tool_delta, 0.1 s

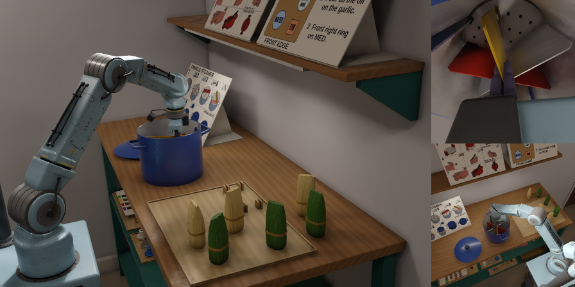R -163 579 1592, -1 100 1, 0 1 -100, 1. Camera 706, -2 35 94, 100 5 0

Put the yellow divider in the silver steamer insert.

R500501515500500500499
